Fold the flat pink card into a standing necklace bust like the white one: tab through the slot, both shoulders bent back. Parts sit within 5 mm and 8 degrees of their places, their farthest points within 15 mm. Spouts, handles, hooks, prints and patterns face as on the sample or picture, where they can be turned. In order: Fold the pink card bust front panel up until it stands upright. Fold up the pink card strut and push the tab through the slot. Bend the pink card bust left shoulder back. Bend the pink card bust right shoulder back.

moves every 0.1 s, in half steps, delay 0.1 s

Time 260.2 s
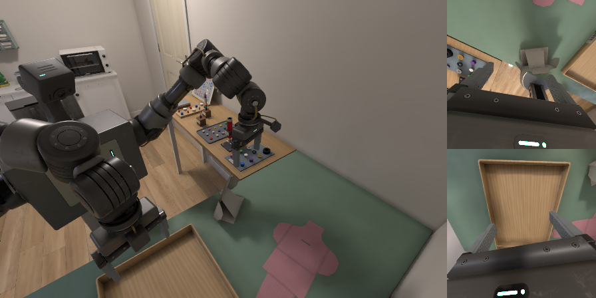C536 R453612304500600500566500575110e383530313 L519610386500600500434500425110e486541439

hold
R500494500 L500494500
R500480500e500482500 L500480500e500482500
R500462500e500464500 L500462500e500464500
R499448501e499450501 L499448499e499450499
R497444500e497450503 L497444500e497448497
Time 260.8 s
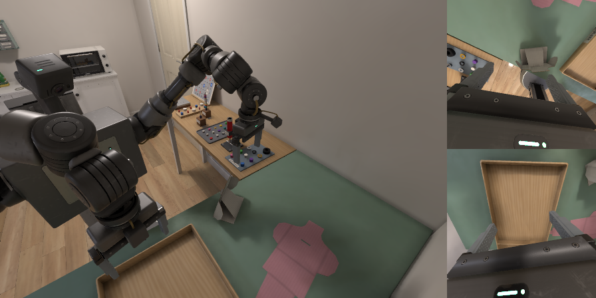C536 R454607304500600500566500575110e383527314 L519605385500600500434500425110e486538439

R500446500e499452501 L500446500e496450499
R500452500e500454500 L500452500e499452499
R500460500e501456499 L500460500e501456501
R500472500e503460494 L500472500e506464505
Le507484504
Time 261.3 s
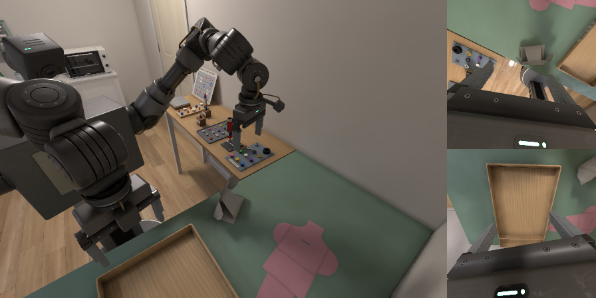C536 R453595304500600500566500575110e383514314 L519593386500600500434500425110e486524438

L500498500
hold
hold
hold
hold
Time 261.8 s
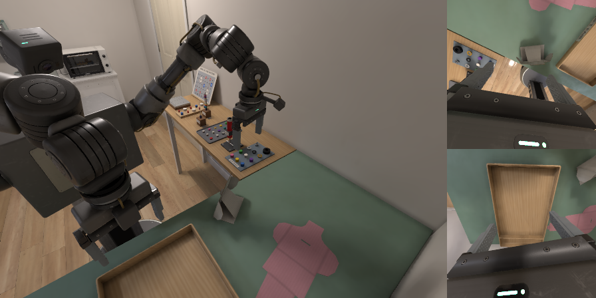C536 R454595304500600500566500575110e383513313 L519593386500600500434500425110e487524439

L499498501
L500496506
L503492514499498499500
L504488523496496499500
L504484531496496499500
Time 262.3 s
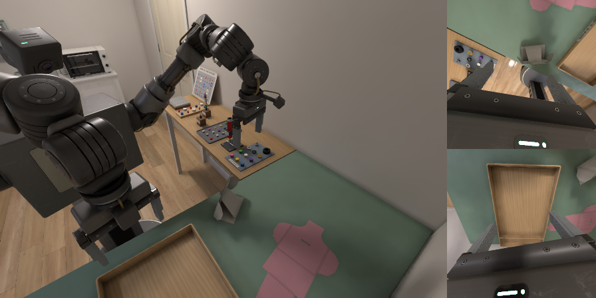C536 R454595304500600500566500575110e383513313 L520592387500600499435500424110e486523440

L506482538494496500500e486490539
L507480545494496500500e482490546
L506478552493494499500e481492556
L504476561490494499500e480498566
L501478566489494500500e479500573
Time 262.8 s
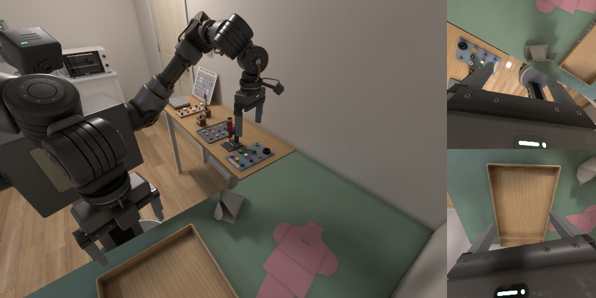C536 R454595304500600500566500575110e383513313 L521587399501600493438495422110e482522454

L498482569487494502500e477506577
L496484572487494502500e476510582
L491490574485494502500e473518587
L487494573483494503500e471524590
L484502570480496506500e474534590
